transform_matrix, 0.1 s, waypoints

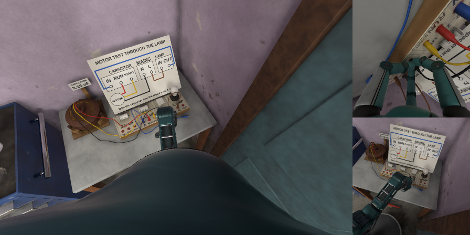R 543 109 49, 69 28 -67, 53 43 73, 0, tips 0 0 143, 10 6 150, -10 6 149. Camera 93 5 818, 49 4 -87, 8 -100 0
matrix: -0.489 0.532 0.691 0.543 0.860 0.429 0.278 0.109 -0.148 0.730 -0.667 0.049; gripper: 0.000; thumb: 0.000 0.000 0.143; index: 0.010 0.006 0.150; middle: -0.010 0.006 0.149

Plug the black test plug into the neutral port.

matrix: -0.488 0.539 0.686 0.541 0.860 0.432 0.273 0.107 -0.149 0.723 -0.674 0.039; gripper: 0.007; thumb: 0.000 0.004 0.141; index: -0.016 -0.008 0.131; middle: 0.014 -0.008 0.132
